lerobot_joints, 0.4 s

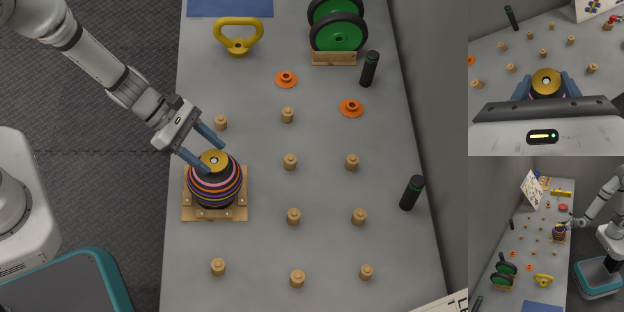R joints -2 17 138 -108 44 -28, 516 -129 1011, 52 -64 -57, -78 -62 -1, 57. Torso joints 516. Camera 256 -772 2041, 24 50 -83, 90 -43 0
{"j1.pos": -2.3, "j2.pos": 16.8, "j3.pos": 138.5, "j4.pos": -107.5, "j5.pos": 43.8, "j6.pos": -28.5, "grip.pos": 52, "t1.pos": 516.0}

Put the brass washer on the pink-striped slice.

{"j1.pos": -2.4, "j2.pos": 19.1, "j3.pos": 138.7, "j4.pos": -110.0, "j5.pos": 44.7, "j6.pos": -25.1, "grip.pos": 43, "t1.pos": 516.0}
